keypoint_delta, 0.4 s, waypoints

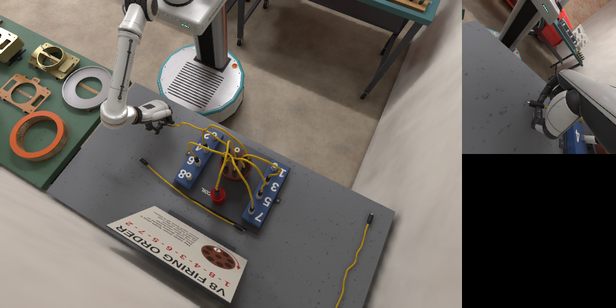R -298 1102 567, 18 97 -14, 59 1 81, 1, tips 24 50 154, 26 81 155, 9 64 89, -14 60 80, -31 60 72. Base. Camera 1129, -1 93 37, 100 1 0

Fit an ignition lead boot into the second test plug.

R581406512536466434537466421t502515494i503486493m500500500r500501499l500500500 B500500500
